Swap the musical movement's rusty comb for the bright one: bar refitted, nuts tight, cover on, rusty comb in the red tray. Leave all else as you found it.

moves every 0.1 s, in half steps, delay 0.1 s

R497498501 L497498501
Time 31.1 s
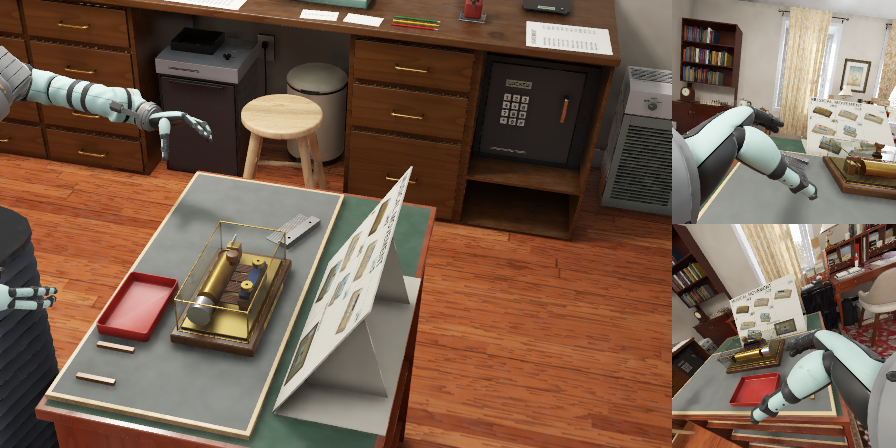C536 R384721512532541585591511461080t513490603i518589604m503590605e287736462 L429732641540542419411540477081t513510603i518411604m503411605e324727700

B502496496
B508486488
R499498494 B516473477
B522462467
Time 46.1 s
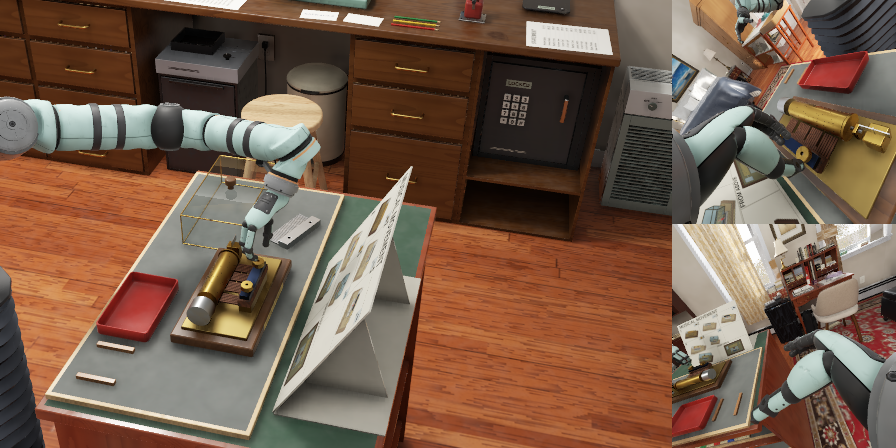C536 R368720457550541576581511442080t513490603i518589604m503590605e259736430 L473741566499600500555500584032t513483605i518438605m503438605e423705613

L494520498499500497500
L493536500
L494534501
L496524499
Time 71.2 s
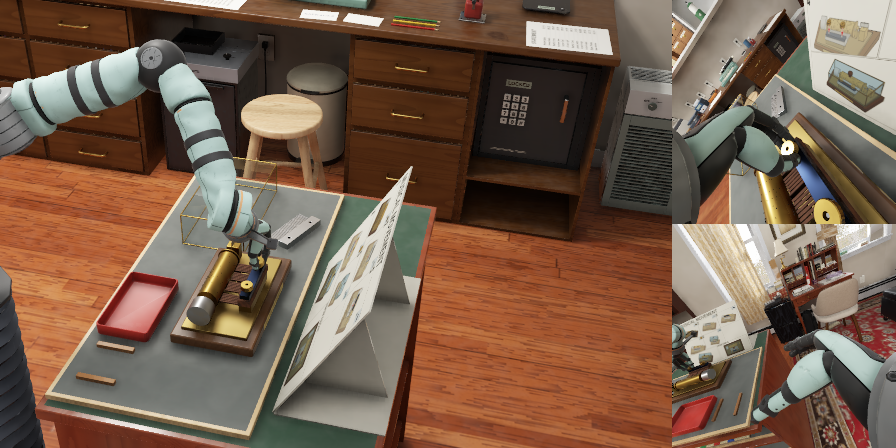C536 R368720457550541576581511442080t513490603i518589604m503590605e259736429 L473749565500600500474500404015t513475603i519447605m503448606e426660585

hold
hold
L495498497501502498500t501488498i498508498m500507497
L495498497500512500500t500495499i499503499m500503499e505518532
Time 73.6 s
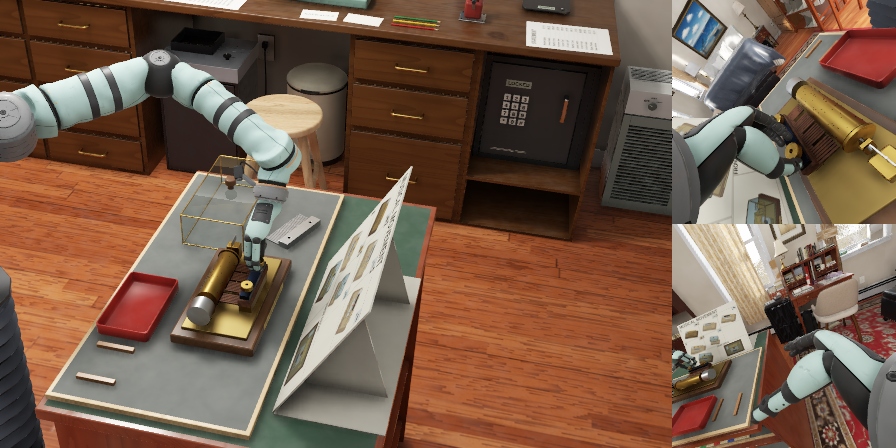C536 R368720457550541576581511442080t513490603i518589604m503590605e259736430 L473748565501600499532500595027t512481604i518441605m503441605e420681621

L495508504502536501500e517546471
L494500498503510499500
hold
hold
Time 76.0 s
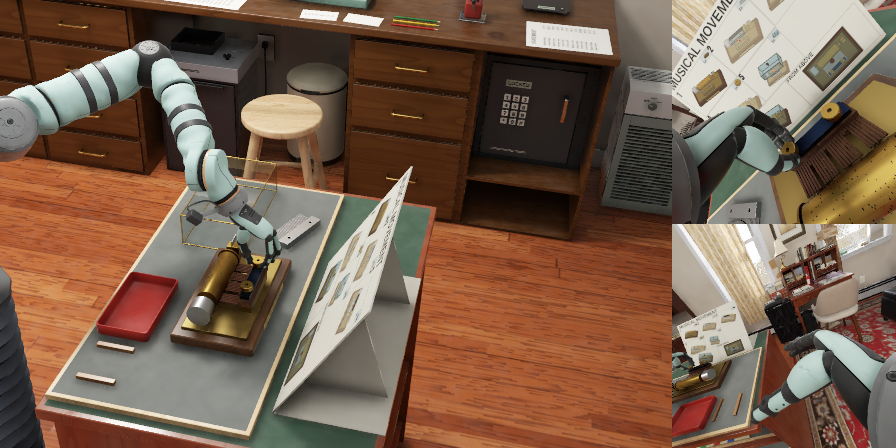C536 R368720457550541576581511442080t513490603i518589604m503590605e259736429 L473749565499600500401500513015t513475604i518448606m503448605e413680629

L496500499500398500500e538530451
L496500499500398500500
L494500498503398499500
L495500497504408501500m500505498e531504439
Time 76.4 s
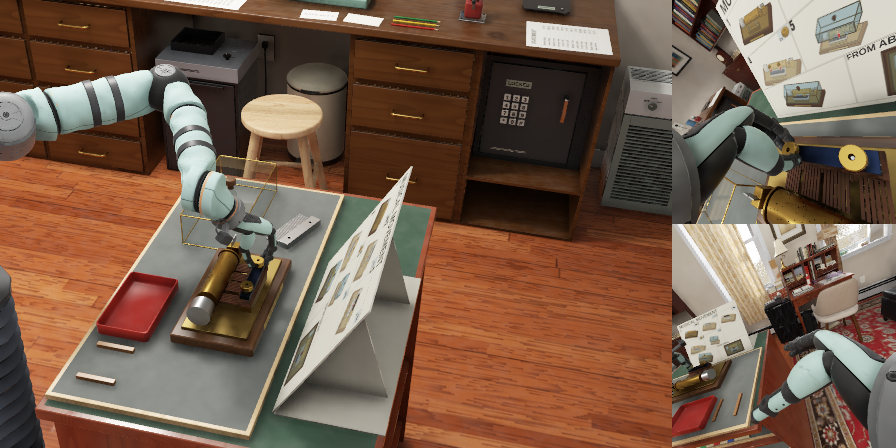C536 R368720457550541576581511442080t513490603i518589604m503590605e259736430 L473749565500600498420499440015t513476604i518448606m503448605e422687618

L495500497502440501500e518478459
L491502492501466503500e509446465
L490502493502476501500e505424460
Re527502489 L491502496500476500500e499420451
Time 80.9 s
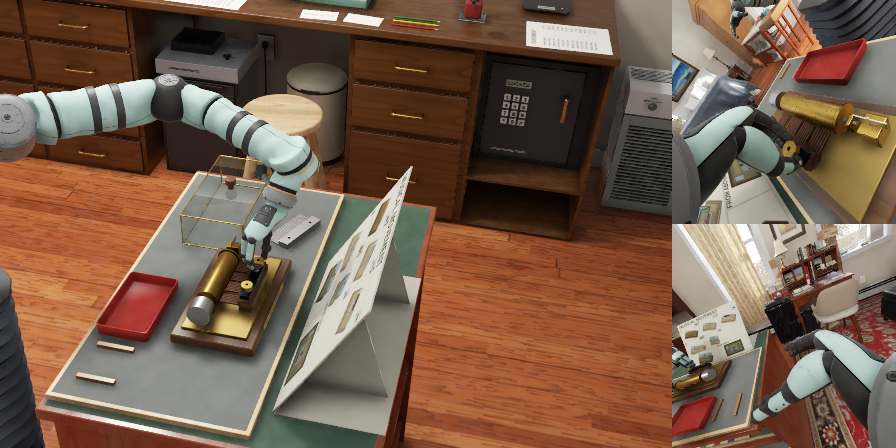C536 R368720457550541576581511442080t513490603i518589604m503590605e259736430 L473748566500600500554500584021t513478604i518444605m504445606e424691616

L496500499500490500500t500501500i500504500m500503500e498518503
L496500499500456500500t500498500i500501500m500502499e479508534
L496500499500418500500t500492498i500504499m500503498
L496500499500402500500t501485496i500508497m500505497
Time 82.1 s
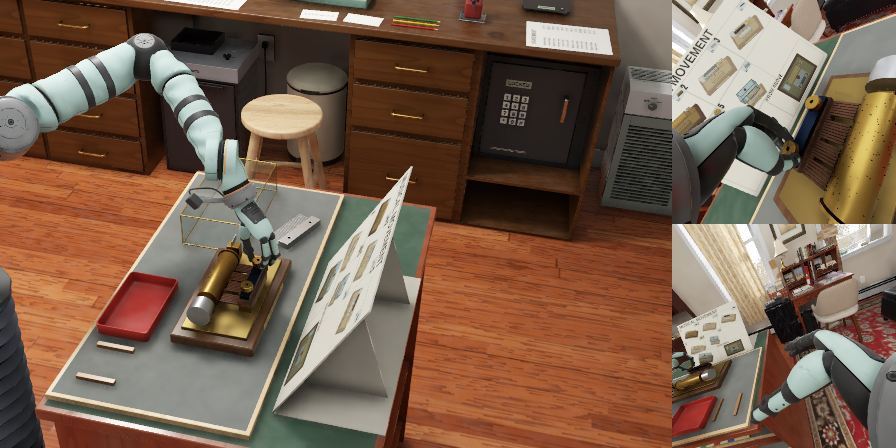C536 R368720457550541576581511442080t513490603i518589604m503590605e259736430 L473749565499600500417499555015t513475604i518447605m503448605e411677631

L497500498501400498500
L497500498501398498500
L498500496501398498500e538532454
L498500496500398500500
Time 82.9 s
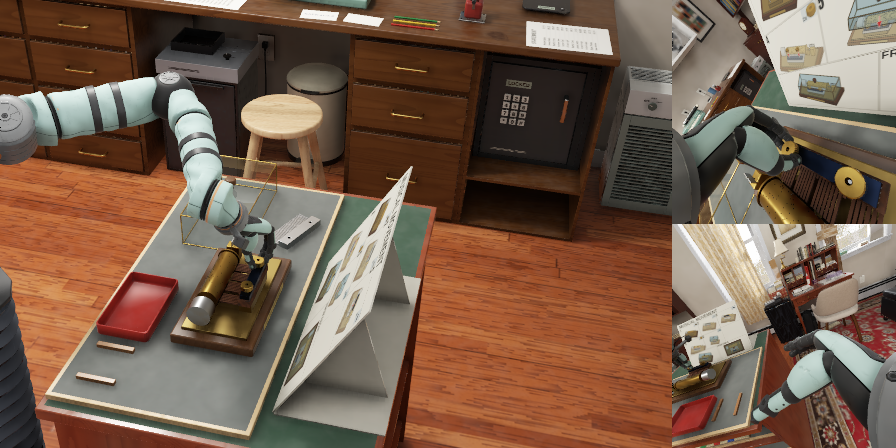C536 R368720457550541576581511442080t513490603i518589604m503590605e259737429 L473749566500600499438499421015t512476604i518448605m503448605e426687610

L492502494503478502500e506426458
Re527500489 L493500496500476500500e500420454
L495500497498476499500e495432453
L496498499499476497500t502487496i499512496e497452455
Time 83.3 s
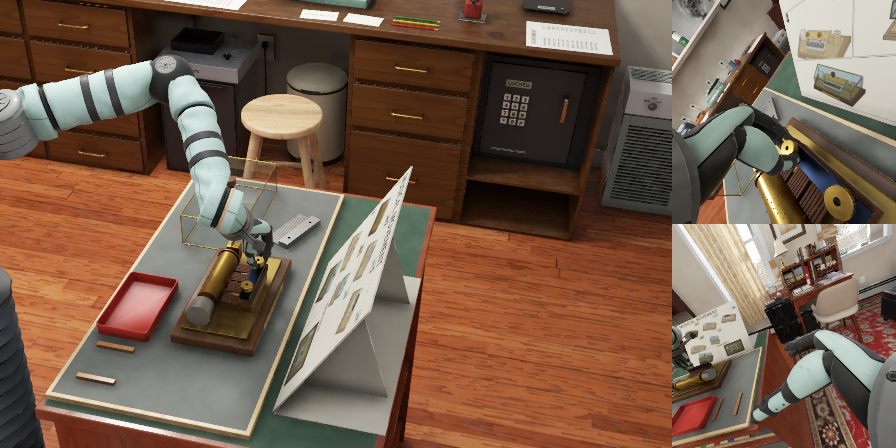C536 R368720457550541576581511442080t513490603i518589604m503590605e259737430 L473749565499600500456500410015t512474604i518446605m504447606e428671598

L496498499500476500500e496466459
L497500498500476500500e498480463
L497498498500478500500e497486472
L497498498500484500500t501487496i499509497
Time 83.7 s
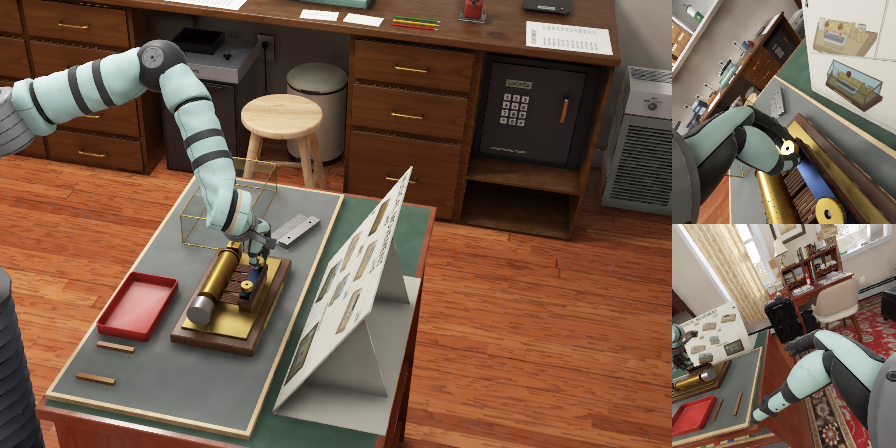C536 R368720457550541576581511442080t513490603i518589604m503590605e259737430 L473749565500600500472500404015t513475604i518447605m504448606e427661587

Lt501486496i499510497
Lm500507497
Lt501489497i499508497m500506497
Lt501490498i499507498
hold
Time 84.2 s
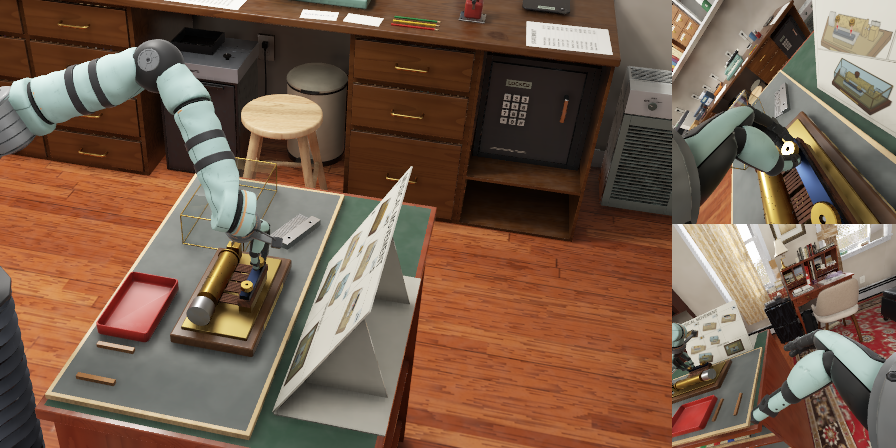C536 R368720457550541576581511442080t513490603i518589604m503590605e259736430 L473749566500600500478500402015t513476604i518447605m503448606e426659583

L497498498499500497500t501494499i500504499m500503499
L497498498499502497500t500499500i500501500m500501500
L494498498500520500500t500501500i500499500m500499500e504518541
L494498498499564502500i500499500m500498500e500536597
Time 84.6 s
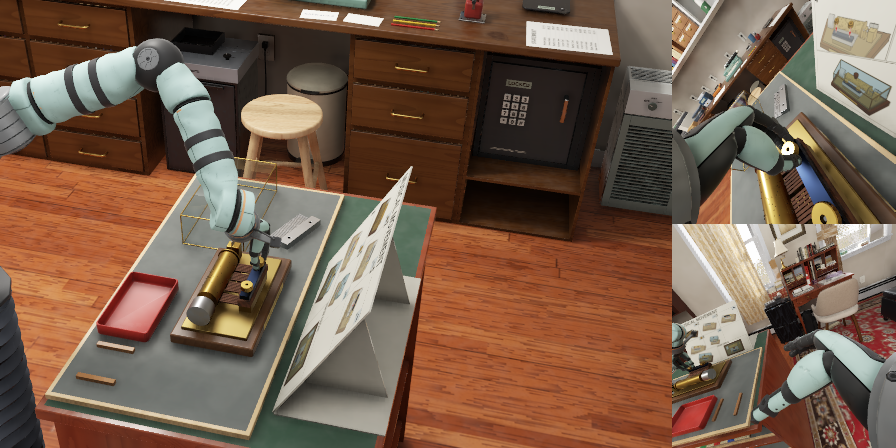C536 R368720457550541576581511442080t513490603i518589604m503590605e259736430 L473748566501600500475500403017t513476605i518446605m503447606e426659583

L497498498499600502500t500502499i500498499e490544630
L497496498499612497500t500503500i500498500m500498500e476544633
L496496499499614497500t500504500i500496500m500496500
L494498498500614500500t500503500i500497500
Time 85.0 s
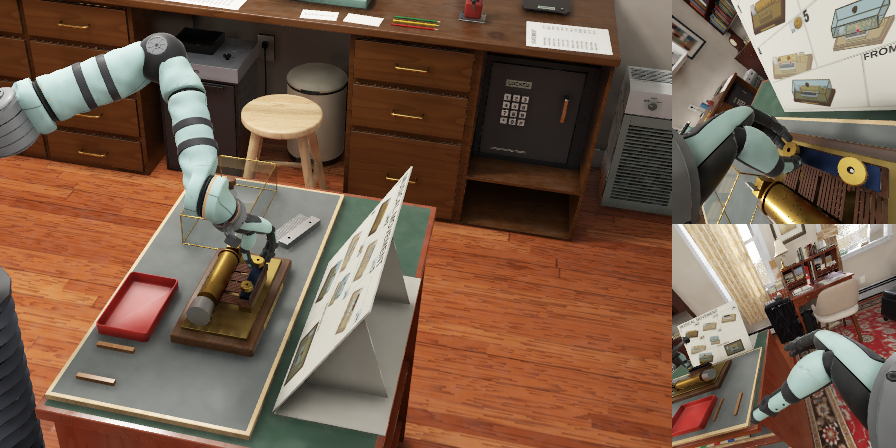C536 R368720457550541576581511442080t513490603i518589604m503590605e259737430 L473748565500600500417500444022t513479604i518443605m503445606e424665604

L492500497500614500500t500501500m500496500
L494502498500614500500
L494502498500608500500m501499499
L494502498497590501500
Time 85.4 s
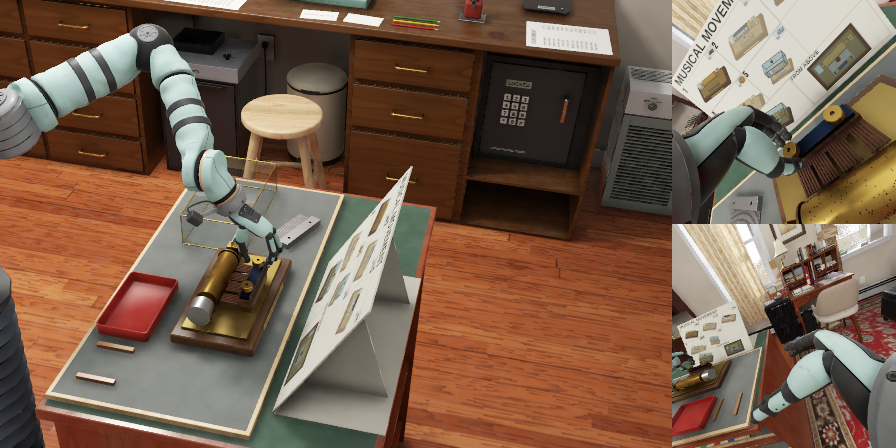C536 R368720457550541576581511442080t513490603i518589604m503590605e259737430 L473748565499600501401499516027t513481604i518441605m503441606e415669623

L491502496497574501500
L492502494497570501500
L493500496500568500500
L495500497498568499500e511522498
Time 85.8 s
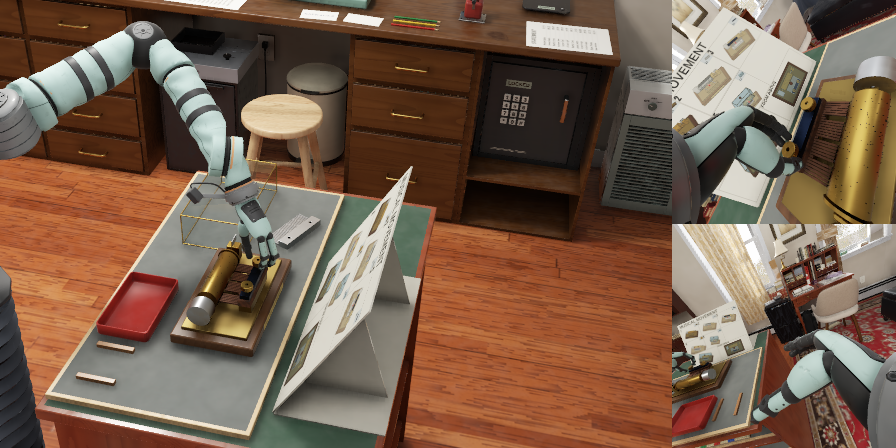C536 R368720457550541576581511442080t513490603i518589604m503590605e259737430 L472748566499600501434499575027t513480604i518441605m504441605e411669628

L496500495498568499500
L495500497498572499500
L495500497500582500500
L496502495500588500500e539556466
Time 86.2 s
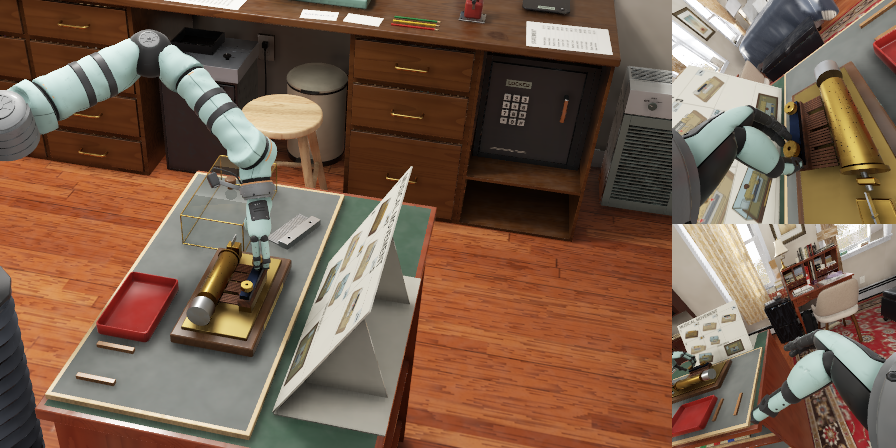C536 R368720457550541576581511442080t513490603i518589604m503590605e259736430 L473748566501600500482500598027t513480604i518441605m504441605e414673626

L496502492500594500500e541586460
L494506498502598501500e545606448
L495508504502570501500
L495508504502530501500
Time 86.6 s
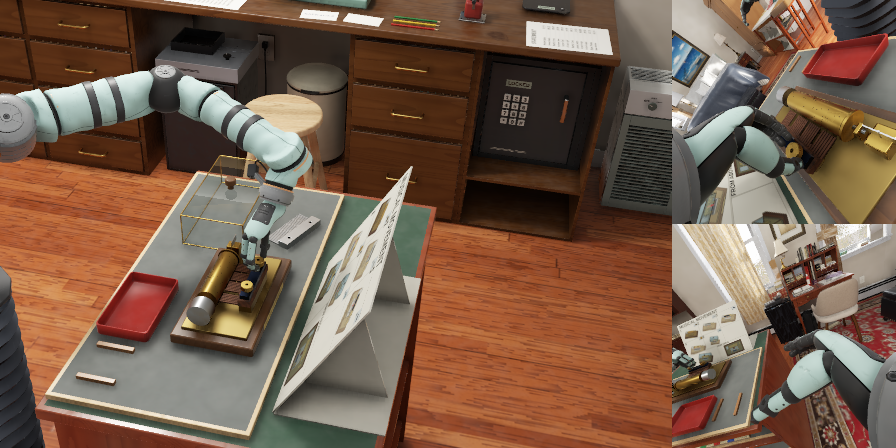C536 R368720457550541576581511442080t513490603i518589604m503590605e259737430 L473748565501600499549501587027t513481604i518441605m504441605e422687618

hold
hold
hold
hold
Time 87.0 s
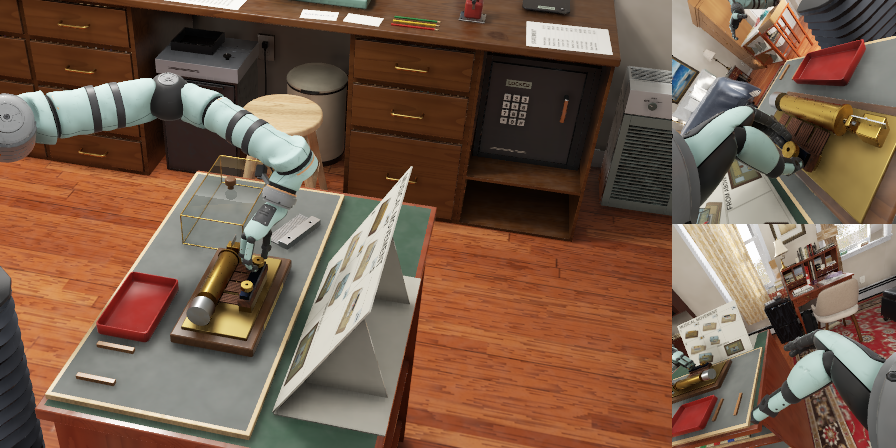C536 R368720457550541576581511442080t513490603i518589604m503590605e259737430 L473748566500600499555501583027t513481604i518441605m504441605e424690615

L497502498502498501500t500496500i500503500m500503500e501520496
Lt500495500i500504500m500504500e501520496
L494500498500498500500t500495500m500504500
L494498498501498498500t500496500i500504500m500505500e500518500
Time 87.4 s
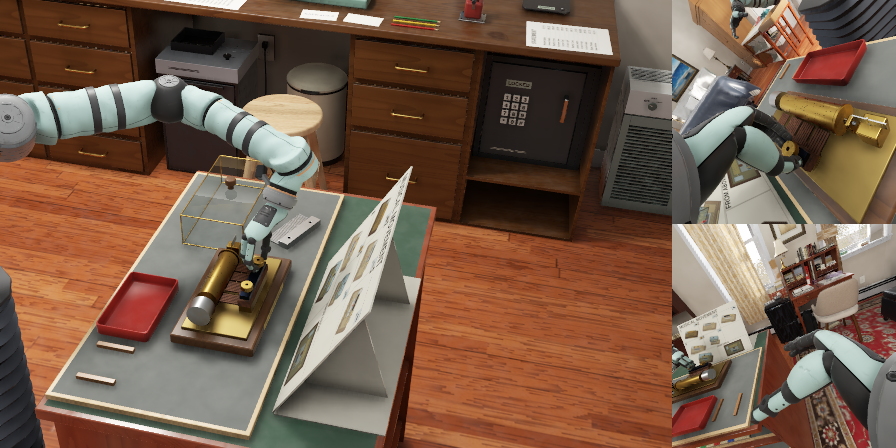C536 R368720457550541576581511442080t513490603i518589604m503590605e259736430 L473749566500600500554500584021t513478605i518444605m504444605e424691615

L496500499501498498500t500501500i500504500m500504500e501522498
L494500498500490500500i500499500m500505500e501520503
L495500497500456500500t500495499i500502500m500500499
L496500499500418500500t501487497i499505499m500501499
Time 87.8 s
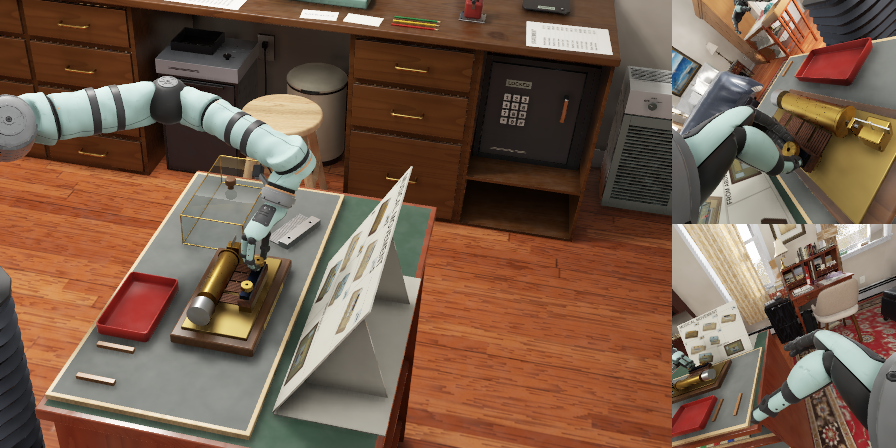C536 R368720457550541576581511442080t513490603i518589604m503590605e259736430 L473748565500600500547500588020t512479605i518445605m504447605e423693617

L496498499500402500500t502481494i499509497m500502498
L495498497498398499500i499510497m500504499
L496500495500400500500t503484495m500506498
L494500494500404500500
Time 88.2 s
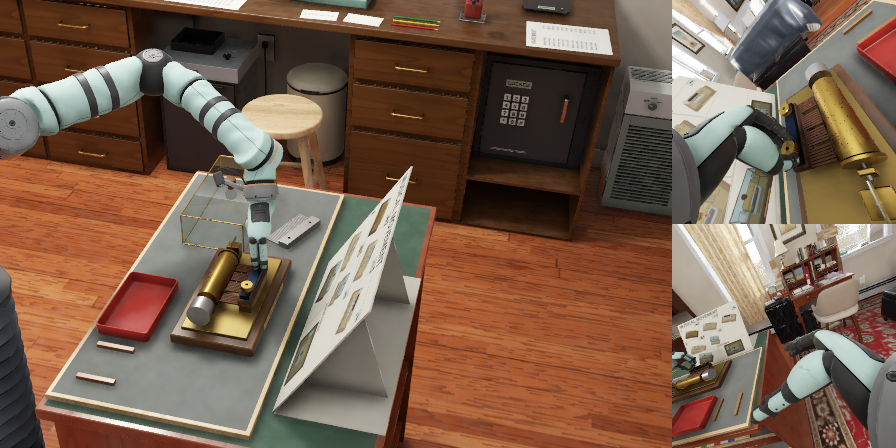C536 R368720457550541576581511442080t513490603i518589604m503590605e259736430 L473749566500600501476499597016t512474604i518446605m504446605e415684629

L493500493500412500500i500511496
L494500494500418500500
L496500495500418500500
L495500497498412499500
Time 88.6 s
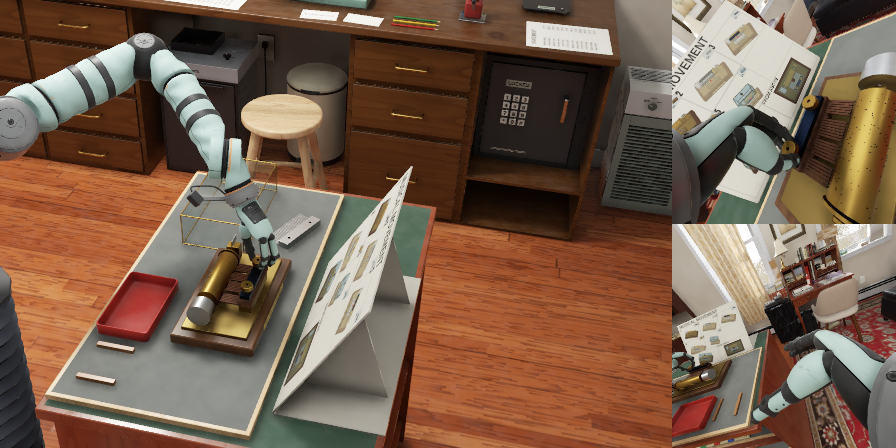C536 R368720457550541576581511442080t513490603i518589604m503590605e259736430 L473749566499600501421499561015t512475604i519446605m503447605e411677631

L496500495498406499500
L498500496501400498500
L498498496501398498500
L498500496501398498500e539530449
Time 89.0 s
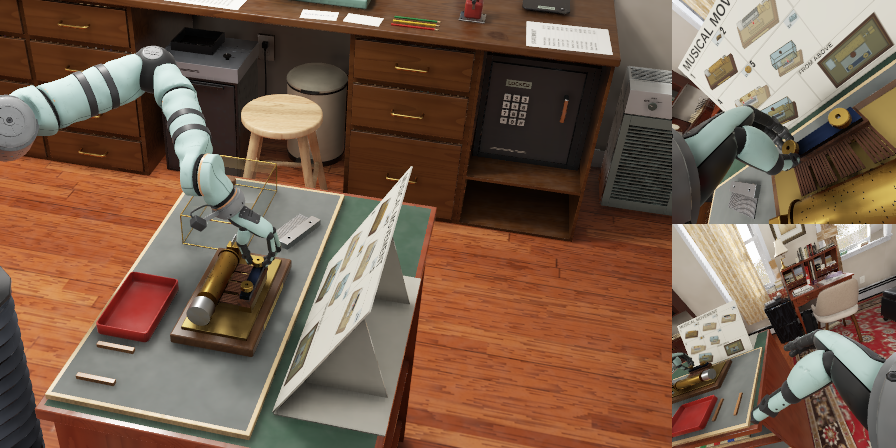C536 R368720457550541576581511442080t513490603i518589604m503590605e259736430 L473749566500600499400500493015t512475604i519446605m504447605e415682627

Re527500489 L498500496502398501500
L498498496502398501500
L498500496502410501500e529504442
L498500496503440499500e518472455
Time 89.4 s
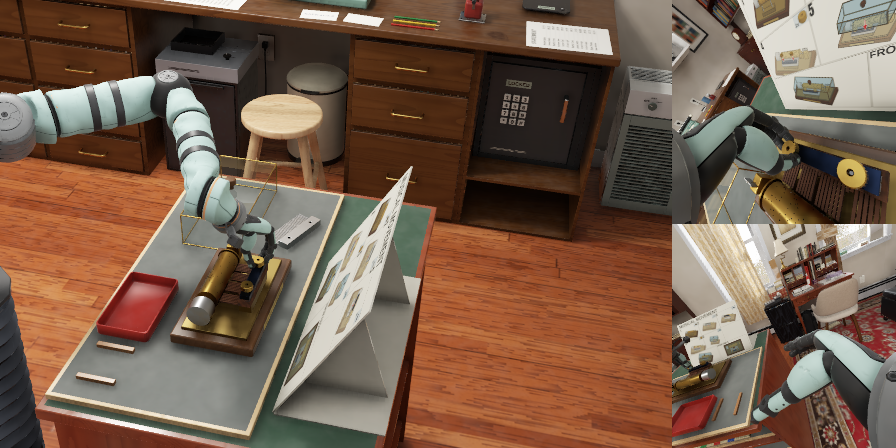C536 R368720457550541576581511442080t513490603i518589604m503590605e259737430 L473749565500600499432499426015t512475604i519447605m503447605e425688614

L493502493502466501500e509446465
L493502496502476501500e505426460
Re525498488 L495500497500476500500e499418451
L497498498500474500500e496430449
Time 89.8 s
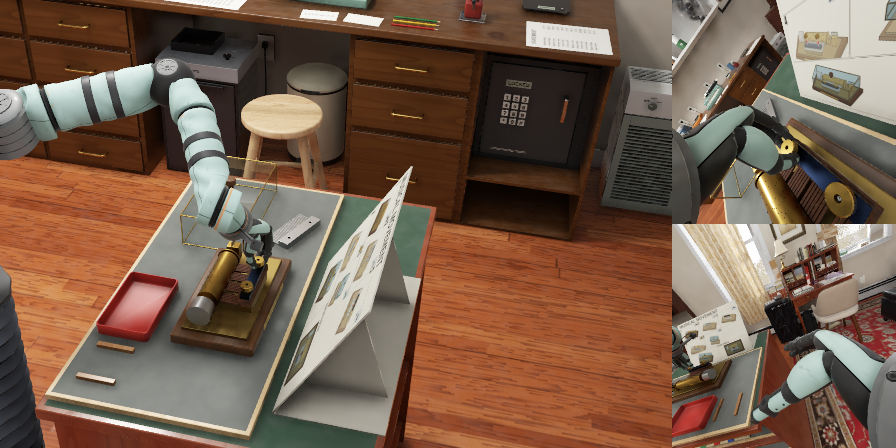C536 R368720457550541576581511442080t513490603i518589604m503590605e259737430 L473749565500600500453500411015t512474604i519446605m503447605e428676602

L497498501500476500500e497452455
L497498501500478500500e497468462
L497498501500478500500e496476466
L497498501501478498500t504485495i498511497e498488470
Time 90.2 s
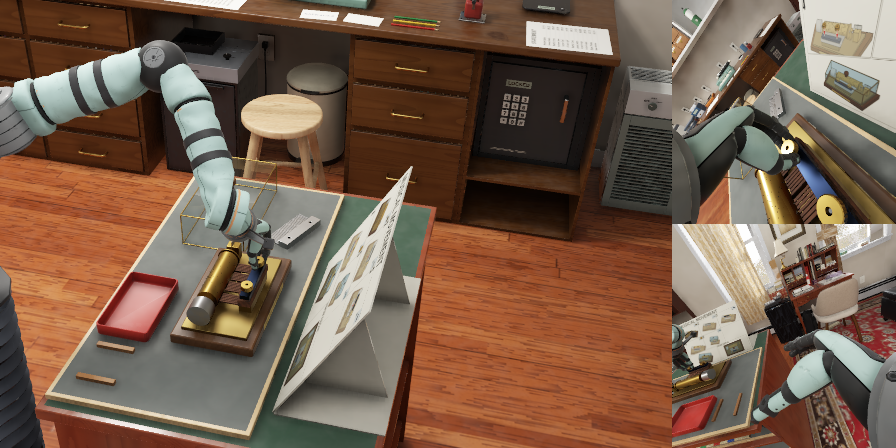C536 R368720456550541576581511442080t513490603i518589604m503590605e259736430 L473749565500600500468500405015t512474604i519446605m503447605e427662589

L498498499501486498500
L498498499500494500500
hold
hold
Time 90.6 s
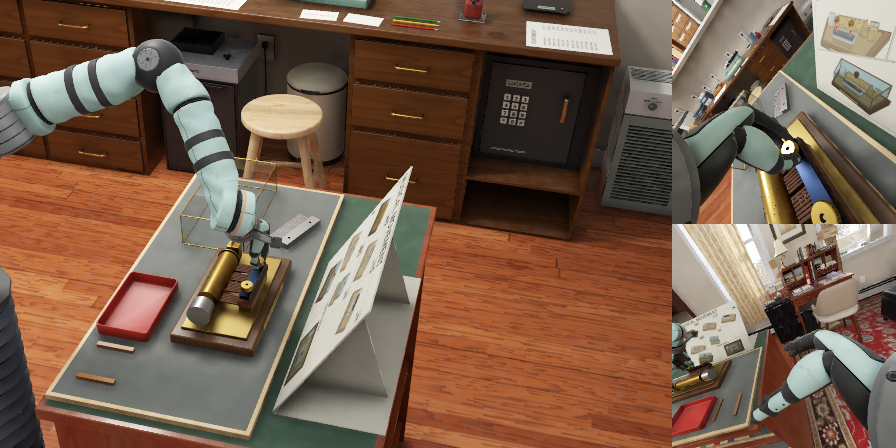C536 R368720457550541576581511442080t513490603i518589604m503590605e259736430 L473748565500600500478500402015t513475604i518446605m503447605e426659583

Lt502486496i499509497m500504499
L496498499501510498500t501494499i500504499m500502500
L496498499500552500500t500501500i500499500m500499500e500528582
L497496498499594502500e492542630
L496496499498610499500t500502500i500499500m500498500e480548638
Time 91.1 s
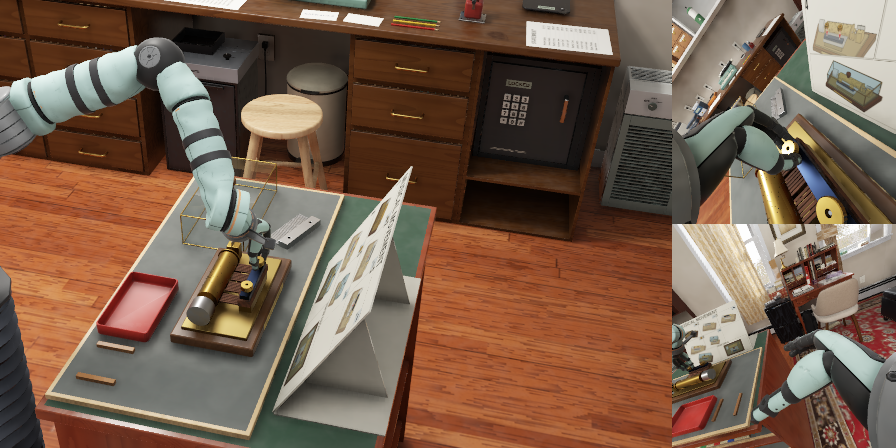C536 R368720456550541577581511442080t513490603i518589604m503590605e259736430 L473748565500600500461500408017t514475605i518445605m503447605e426661590

L494496498499614497500t499502500i500498500m500498500
L495496497501614498500t499503500i500496500m500496500
L495500497500614500500t499503500i500497500
L494502498499614502500
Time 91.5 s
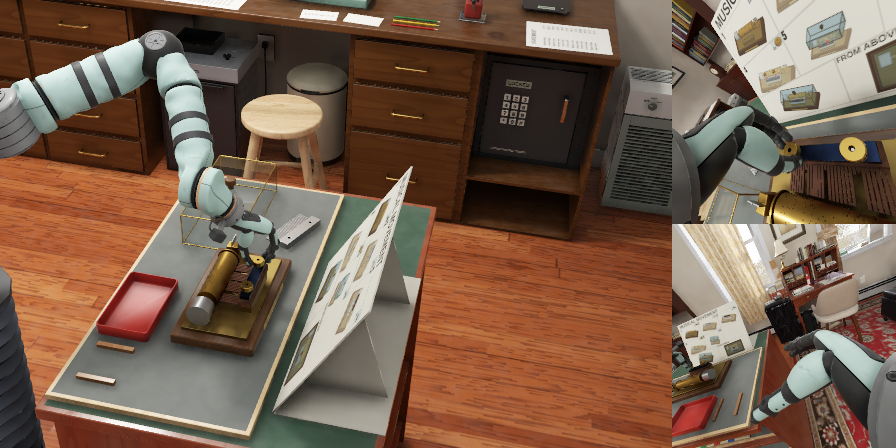C536 R368720457550541576581511442080t513490603i518589604m503590605e259737430 L473748565500600500409500458021t513478605i518444605m503445605e421667614

L493502500499612502500i500499500m500498500
L492502497498596499500
L492500494497578501500
L490502493499570502500
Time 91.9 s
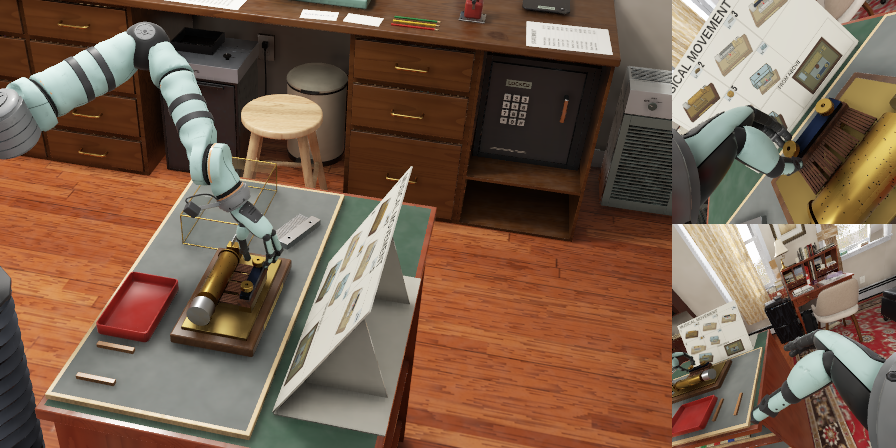C536 R368720457550541576581511442080t513490603i518589604m503590605e259737430 L472748565500600501411499546027t513481605i518441605m503441605e412669627

L492500494497568501500
L495500497498568499500
L498498496498568499500e512524496
L496498495498572499500
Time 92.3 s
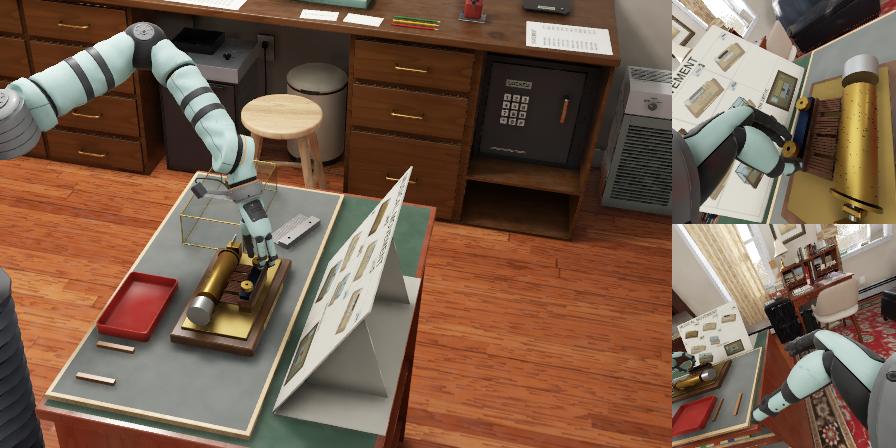C536 R368720457550541576581511442080t513490603i518589604m503590605e259737430 L472748566500600501446499584027t513481605i518441605m503441605e412670628

L495502497498578499500
L496500495500586500500e537546467
Re527500489 L496500492500594500500e541578460
L495504497502598501500e545602451
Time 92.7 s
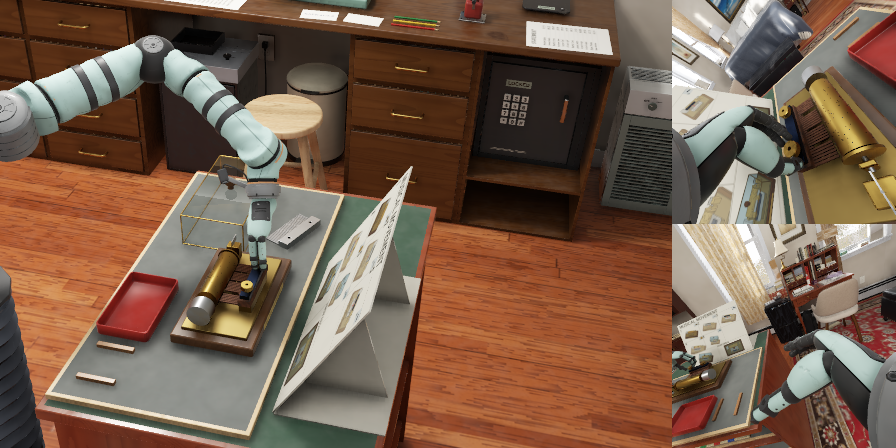C536 R368720457550541576581511442080t513490603i518589604m503590605e259736430 L473748566501600500493500600027t513481605i518441605m503441605e417676623

L495508504502580501500e535590451
L495508504502540501500
L493504500502512501500
hold
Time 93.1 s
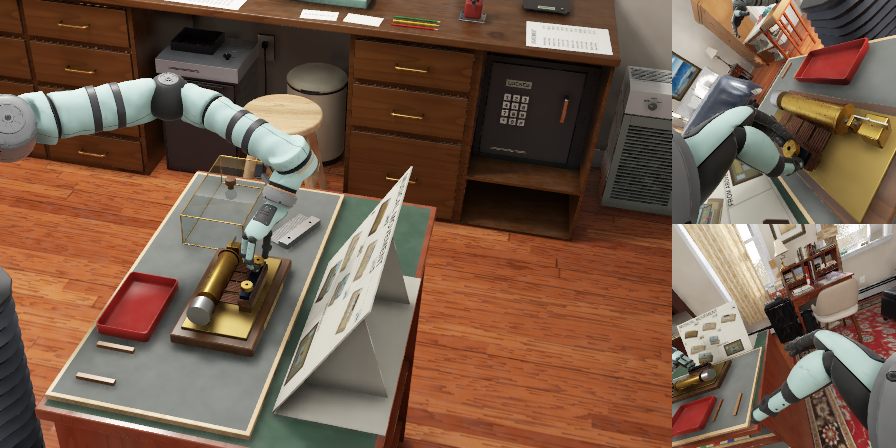C536 R368720457550541576581511442080t513490603i518589604m503590605e259736430 L473748566500600499554501584027t513481605i518441605m503441605e423691616

hold
L497500498
Lt500496500i500502500m500502500
Lt500494500i500505500m500505500
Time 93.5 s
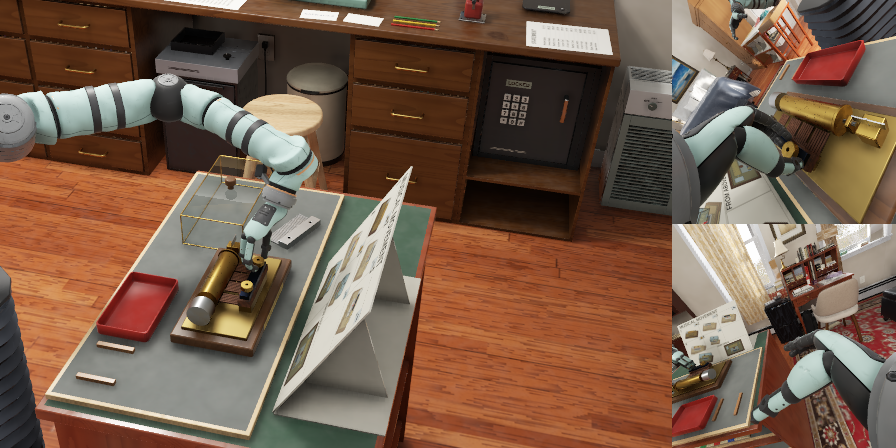C536 R368720457550541576581511442080t513490603i518589604m503590605e259736430 L473748566500600499555500583027t513481605i518441605m503441605e424691615

L495500497500498500500t500494500i500505500
Lt500495500i500505500m500505500e499516497
L494500498501498498500t500500499i500505500m500505500
L496500499501496498500i500501500m500505500e504520498
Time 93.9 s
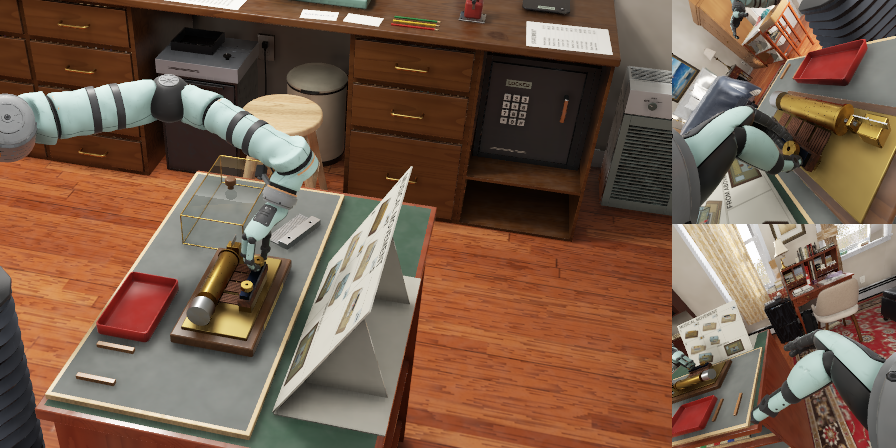C536 R368720457550541576581511442080t513490603i518589604m503590605e259736430 L473748566500600499554501584019t513477605i518445606m503446605e424691616

L496500499502492501500t500495499i500503499m500501500e499524502
L496500499500460500500t501488498i500506498m500501499e485508529
L497500498500422500500t501483496i499510497m501503498
L496498499500404500500t502482495i499511497m501504498
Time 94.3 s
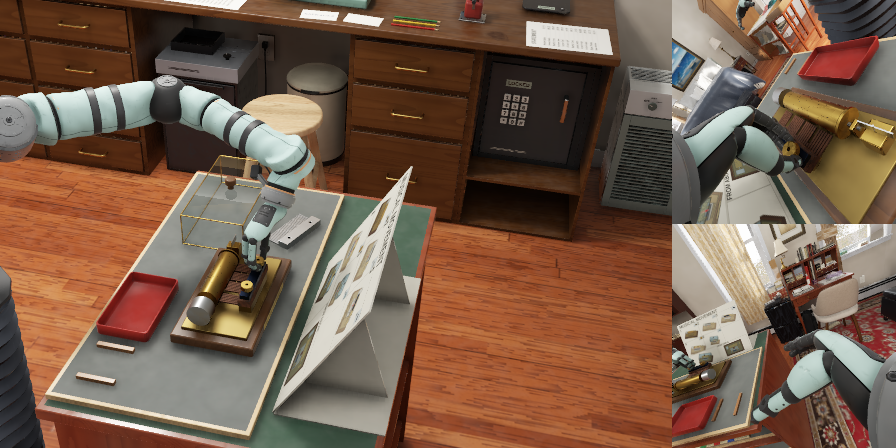C536 R368720457550541576581511442080t513490603i518589604m503590605e259737430 L473748565500600500548500588018t513478605i518446606m503448606e422692619

L495498497498398499500t502482494i499511496m500505498
L496500495500400500500i499512496
L494500494500404500500t504483495
L493500493500410500500
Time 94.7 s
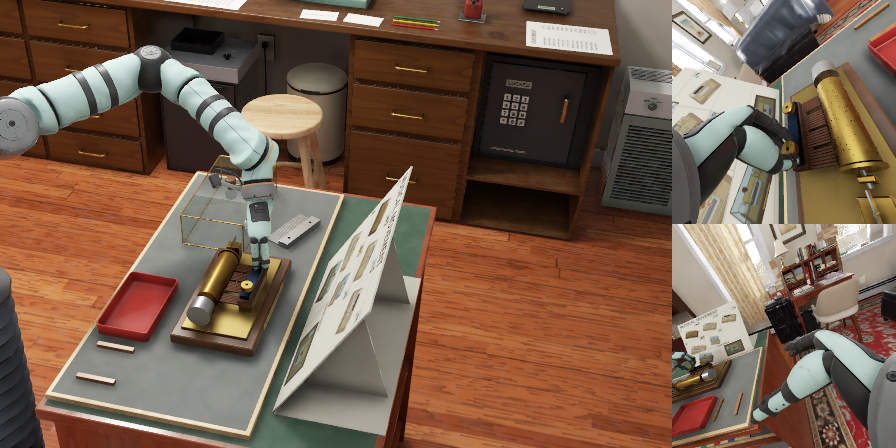C536 R368720457550541576581511442080t513490603i518589604m503590605e259736430 L473748566500600501468499595015t511474604i518447605m503447605e413681630

L494502494500416500500
L496502495500416500500
L496500495500410500500
L498500496501406498500
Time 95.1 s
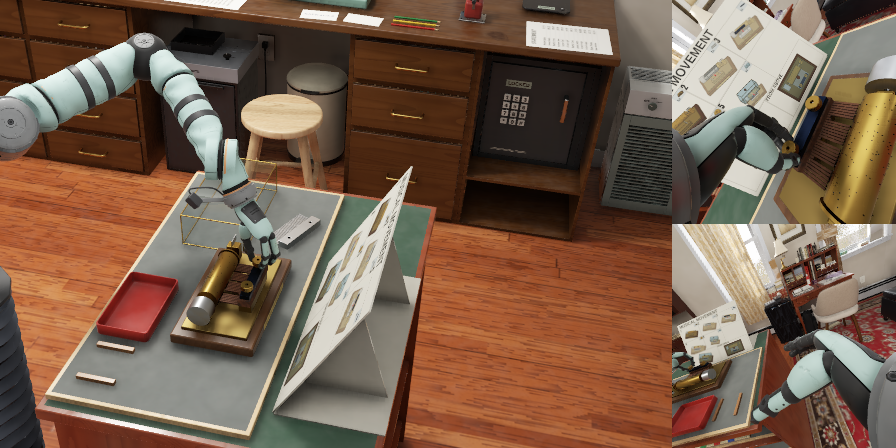C536 R368720457550541576581511442080t513490603i518589604m503590605e259736430 L473748566499600500416499555015t512475605i518446606m503448605e411677631

L498500496501400498500
L498500496501398498500
L498500496501398498500e538532454
Re526500491 L499500497500398500500
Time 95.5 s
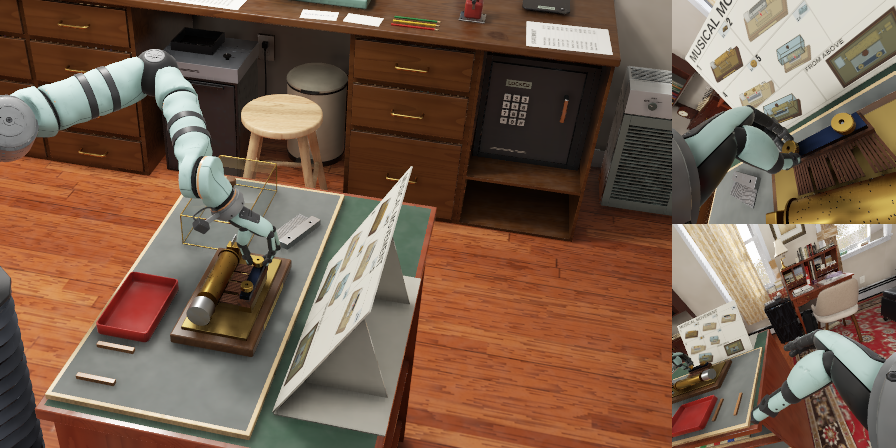C536 R368720457550541576581511442080t513490603i518589604m503590605e259736430 L473748565500600499401500484015t513475605i518446606m503448605e418684625

L499500497502398501500
L498500496504410501500e529506442
L496500495504440501500e518478455
L494502491502466501500e509448465
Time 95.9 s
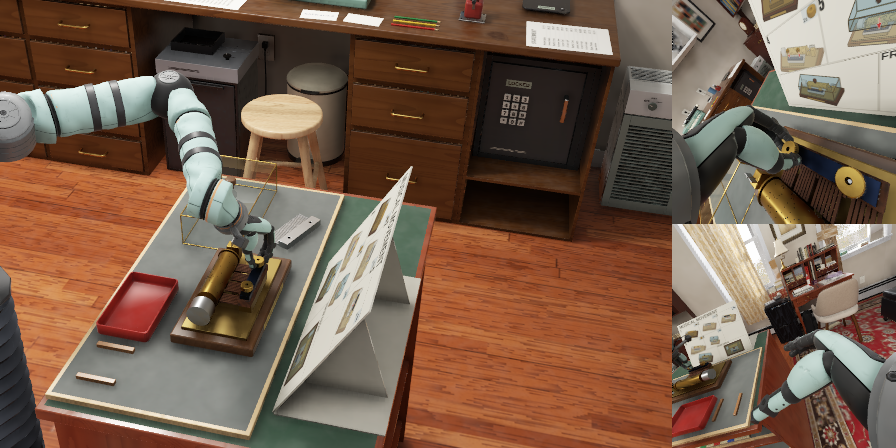C536 R368720457550541576581511442080t513490603i518589604m503590605e259737430 L473748565500600499438499422015t513475605i518447605m503448605e426687610

L493502496502476501500e505426460
Re525502488 L495502497500476500500e501420452
L497500498500476500500e496432452
L497498501500476500500t501485495i499513496e497452455
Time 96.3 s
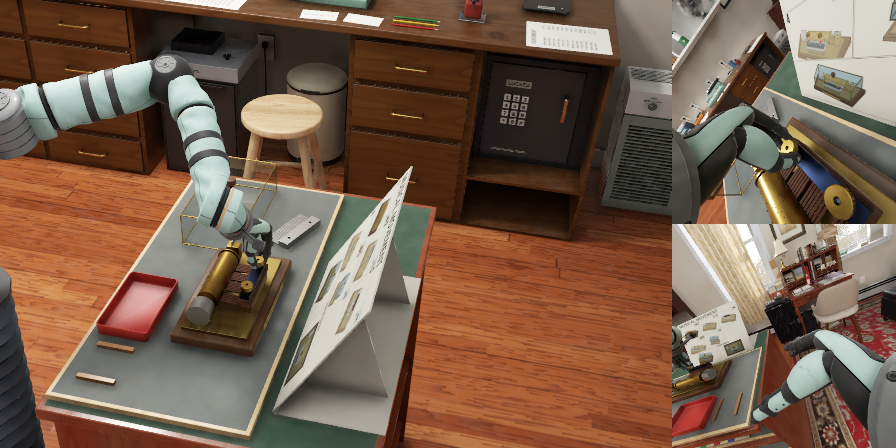C536 R368720457550541576581511442080t513490603i518589604m503590605e259737430 L473749565500600500456500410015t513474605i518446606m503447605e428671599

L497500501501476498500e496466459
L498500499501478498500t501485495e496478466
L498498499500478500500i499512496m501505498e497486472
L496498499500486500500
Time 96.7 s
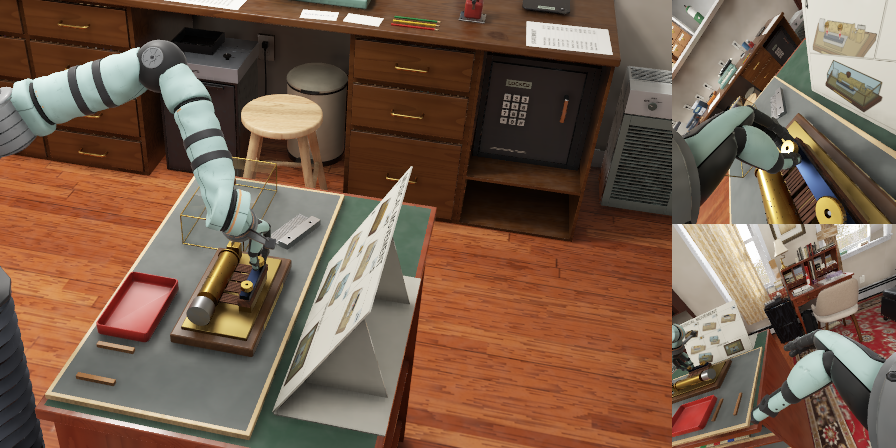C536 R368720457550541576581511442080t513490603i518589604m503590605e259737430 L473749565500600500472500404015t513474605i518447605m503448605e427661587

Lt502484495
hold
L497498498500498500500
hold
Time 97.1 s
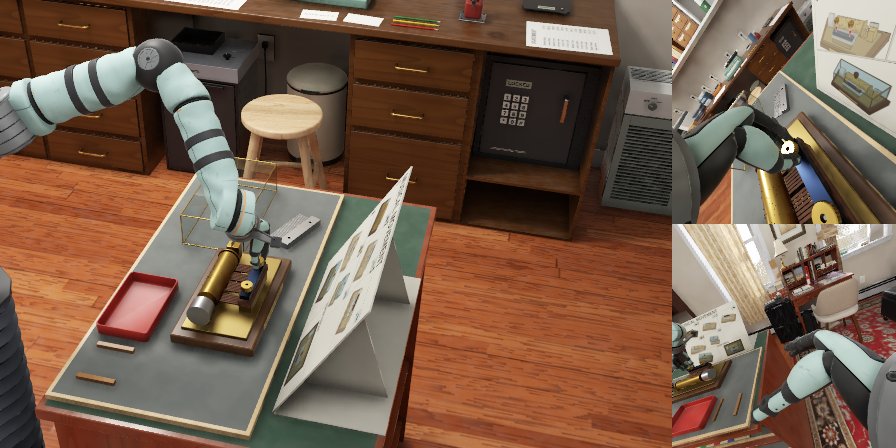C536 R368720457550541576581511442080t513490603i518589604m503590605e259737430 L473748565500600500477500403015t513475605i518447605m503448605e426659584

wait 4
L496498499
hold
hold
L497494498
L497492498t502485496i499510497
L496488499t502486496
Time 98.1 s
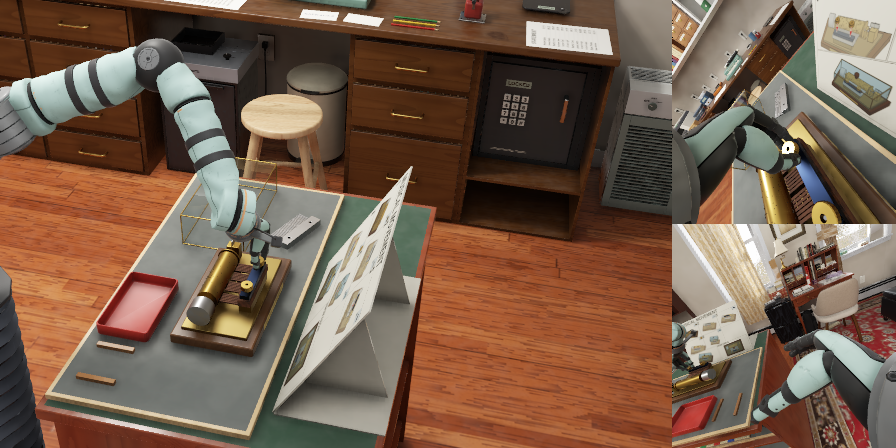C536 R368720457550541576581511442080t513490603i518589604m503590605e259737430 L473748565500600500478500402015t513475605i518447605m503447605e426659584

L496482499t502487496i500509497m501505498
L494476498
L494474498t501487496i500508497m500504498
L497486498t500494498
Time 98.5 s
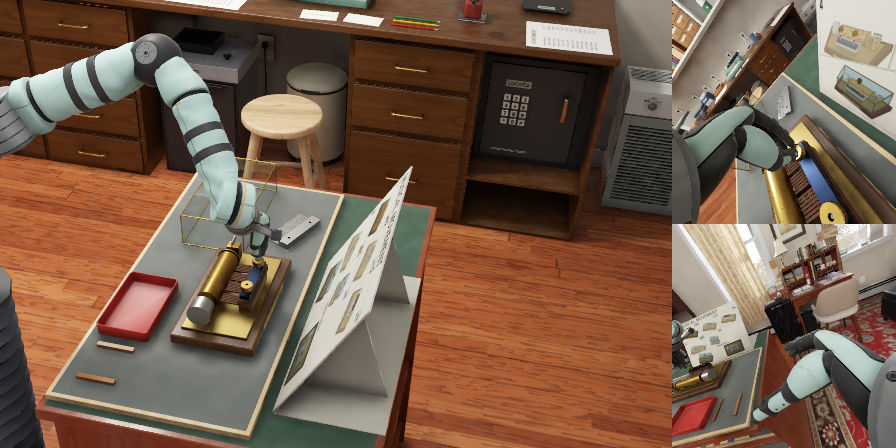C536 R368720457550541576581511442080t513490603i518589604m503590605e259737430 L473744566500600500478500402000t514465602i518454603m504451604e425657585

Lt500498499i500501500
Lt499504503i500498503m500501502
Lt499504503i500498502
Lt499502502i500501501m500502501
